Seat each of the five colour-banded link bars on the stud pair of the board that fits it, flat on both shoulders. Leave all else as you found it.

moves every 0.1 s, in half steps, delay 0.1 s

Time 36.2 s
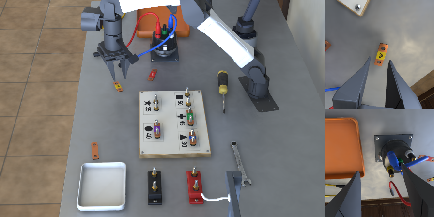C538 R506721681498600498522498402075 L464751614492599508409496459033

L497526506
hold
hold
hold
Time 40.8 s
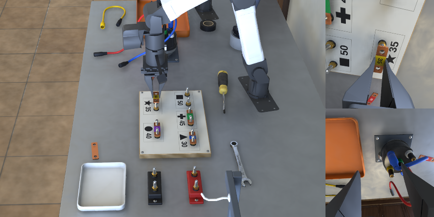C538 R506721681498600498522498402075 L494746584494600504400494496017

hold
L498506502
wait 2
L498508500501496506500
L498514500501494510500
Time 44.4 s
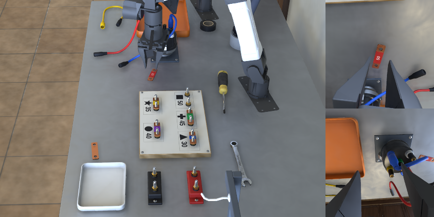C538 R506721681498600498522498402075 L490748629495598519403491521033

L506542519
L505528508
L504516504500502498500
hold
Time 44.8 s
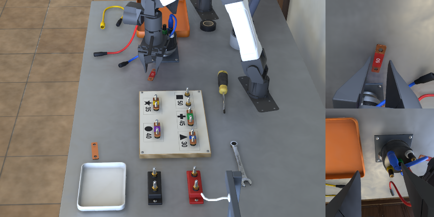C538 R506721681498600498522498402075 L490753631496598520403491522033

L506510503
L506512503
L504520498
L501528494500500498500
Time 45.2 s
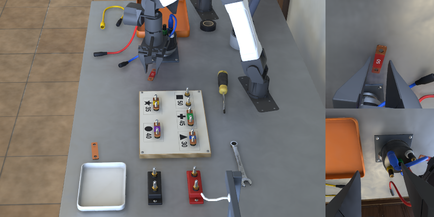C538 R506721681498600498522498402075 L490754631496598519403492522033

L502530496
L502526498
L502518498
L502516498
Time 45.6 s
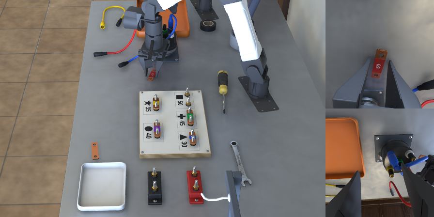C538 R506721681498600498522498402075 L490757630496598519403492522033

hold
hold
L502518498
L502520498
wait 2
L502520498498500498467
hold
L502520498500500498500
L500520500
hold
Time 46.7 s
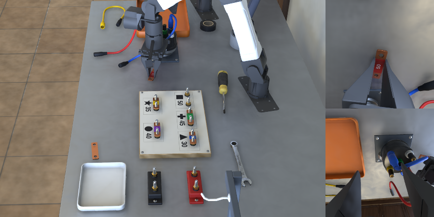C538 R506721681498600498522498402075 L491757630496598519403492522017

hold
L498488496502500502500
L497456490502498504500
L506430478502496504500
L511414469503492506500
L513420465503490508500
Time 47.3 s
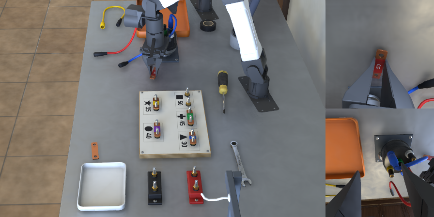C538 R506721681498600498522498402075 L493752628498598518402494521017

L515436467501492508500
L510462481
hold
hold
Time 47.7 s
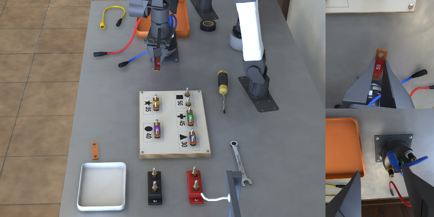C538 R506721681498600498522498402075 L496740622494598519402491516017

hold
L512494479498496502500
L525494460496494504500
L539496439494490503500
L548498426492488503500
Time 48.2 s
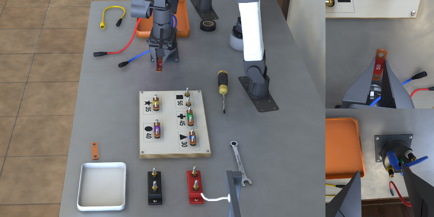C538 R506721681498600498522498402075 L499740617493598517401490513017

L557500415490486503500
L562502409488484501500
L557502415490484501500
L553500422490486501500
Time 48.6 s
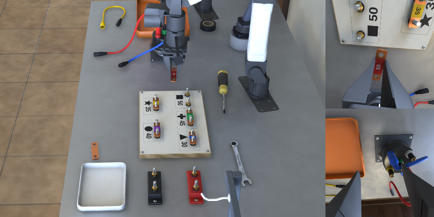C538 R506721681498600498522498402075 L509740602492599511400491504017

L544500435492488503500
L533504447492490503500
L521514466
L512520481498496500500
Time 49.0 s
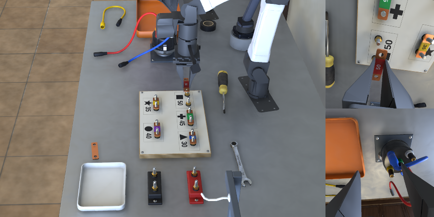C538 R506721681498600498522498402075 L518741588490599504401490496017

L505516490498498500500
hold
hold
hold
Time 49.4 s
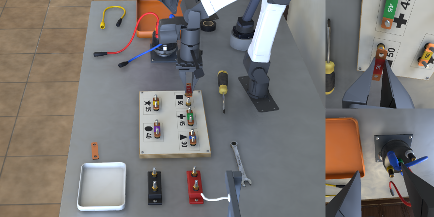C538 R506721681498600498522498402075 L519743587490599504401490495017

L496506502502500498500
L492510505506500499500
hold
L492502499500500500500
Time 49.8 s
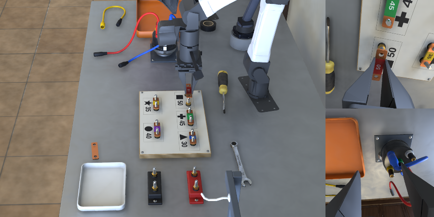C538 R506721681498600498522498402075 L519745588492599506400492495017

hold
L494498497
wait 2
L492496497
L490498499
L492500499
L496504498500500498500
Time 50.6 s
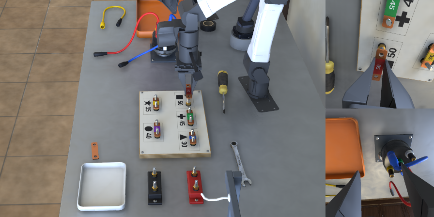C538 R506721681498600498522498402075 L519745588493600506400493495017

L498508500500500496500
L498512502501500494500
L498508500
hold
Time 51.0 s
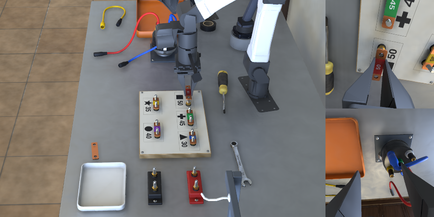C538 R506721681498600498522498402075 L519747588495600506400496495017

hold
L498506500496500504500
L498514502493500509500
L500522500
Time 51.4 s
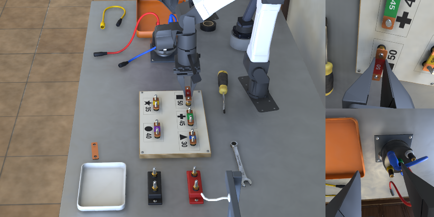C538 R506721681498600498522498402075 L519748588494600505400495495017

L500524500498498504500
L500516500
hold
hold
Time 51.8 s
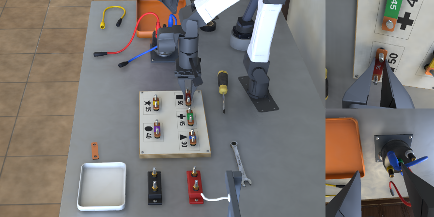C538 R506721681498600498522498402075 L519751588492600504400492495017

L500508500498500500516
hold
L502508500500500498500
hold
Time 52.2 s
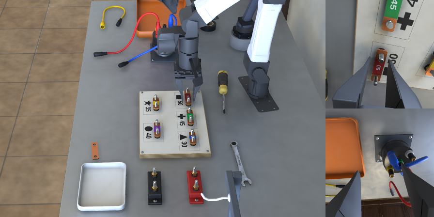C538 R506721681498600498522498402075 L519751588491600503400492495033

hold
hold
R500494498 L496480498500500502500
R498484498 L494454497500500504540
R496470498494500503500 L500432504500500504540
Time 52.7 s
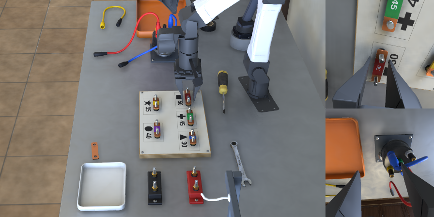C538 R506721681498600498522499403075 L519751588492600503400493494033

R496462498488500505500 L511424509502500504538
R498458498485500507500 L525426512
R498456498483500507500 L531434515
R500460500485500507500 L531444515
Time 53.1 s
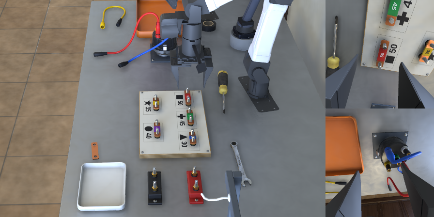C538 R505716681496600493522494403075 L521738589491600504401491494075

R500466500487502507500 L527452514
R498476500 L521462512
L513472507
hold
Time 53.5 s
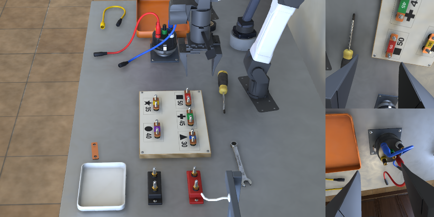C538 R505711681492599487522489403075 L527729592491600504400492495075

R500490500 L502490502
hold
hold
hold
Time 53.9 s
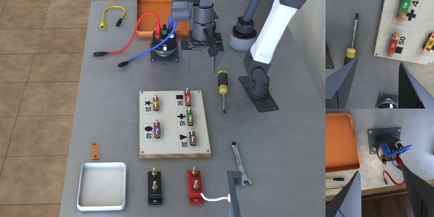C538 R505711681492599487522489403075 L528728592491600504401492495075

hold
hold
hold
hold
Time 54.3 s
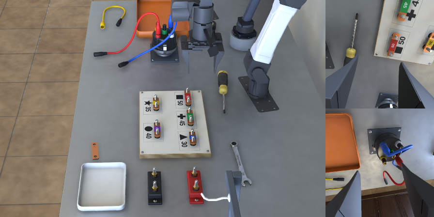C538 R505711681492599487522489403075 L528728592491600504401491495075

hold
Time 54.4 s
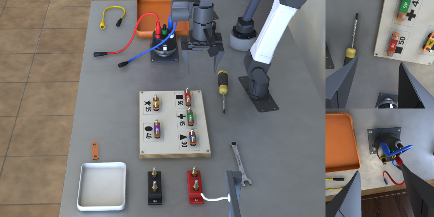C538 R505711681492599487522489403075 L528728592491600504401491495075

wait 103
L500494500500500500500
hold
hold
hold
hold
hold
hold
hold
hold
hold
hold
hold
hold
hold
hold
hold
hold
hold
hold
hold
hold
hold
hold
hold
hold
hold
hold
hold
hold
hold
hold
hold
hold
hold
hold
hold
hold
hold
hold
hold
hold
done
